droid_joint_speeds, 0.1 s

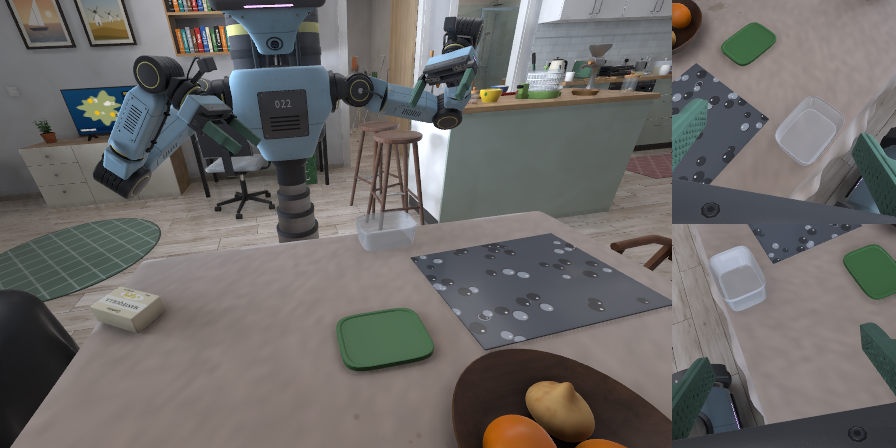R joints 51 36 -25 128 -96 89 -7, 390 -90 287, 26 71 -66, 96 -25 10, 110. L joints 2 72 39 124 -70 86 -26, 350 352 345, 52 -56 -64, -82 -55 -18, 110. Torso joints 198. Camera 1068 -4 421, -88 13 -46, 17 98 -5

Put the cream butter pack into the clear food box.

[0.00, 0.00, 0.00, 0.00, 0.00, 0.00, 0.00, 0.00, 0.00, 0.00, 0.00, 0.00, 0.00, 0.00, 0.00, 0.00, 0.000]
